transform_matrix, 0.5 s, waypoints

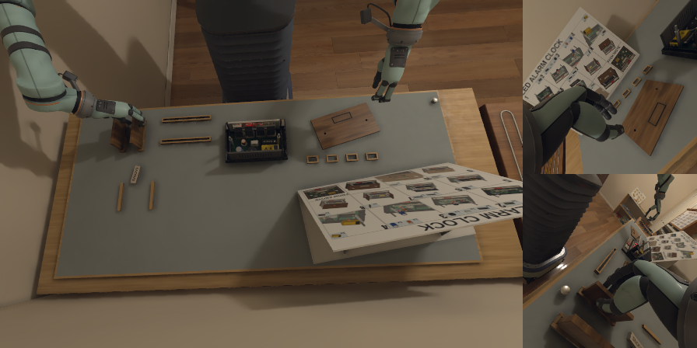R 467 -331 63, 0 0 -100, 0 100 0, 20, tips 13 24 104, 18 56 105, 3 56 105. L 466 321 135, 0 0 -100, -100 8 0, 21, tips 13 -23 105, 18 -56 106, 3 -56 105. Base. Camera 813 46 682, -27 -3 -96, 5 100 -5
right matrix: -1.000 0.003 -0.002 0.467 0.003 1.000 -0.002 -0.331 0.002 -0.002 -1.000 0.063; gripper: 0.020; thumb: 0.013 0.024 0.104; index: 0.018 0.056 0.105; middle: 0.003 0.056 0.105
left matrix: -0.083 -0.997 0.000 0.466 -0.997 0.083 -0.004 0.321 0.004 0.000 -1.000 0.135; gripper: 0.021; thumb: 0.013 -0.023 0.105; index: 0.018 -0.056 0.106; middle: 0.003 -0.056 0.105
base: 0.000 0.000 0.000

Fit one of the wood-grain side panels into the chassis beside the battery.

right matrix: -1.000 0.004 -0.001 0.467 0.004 1.000 0.009 -0.331 0.001 0.009 -1.000 0.064; gripper: 0.007; thumb: 0.013 0.029 0.104; index: 0.018 0.049 0.105; middle: 0.003 0.047 0.105
left matrix: -0.083 -0.997 0.000 0.466 -0.997 0.083 -0.004 0.322 0.004 0.000 -1.000 0.135; gripper: 0.020; thumb: 0.012 -0.022 0.105; index: 0.018 -0.057 0.106; middle: 0.003 -0.056 0.106
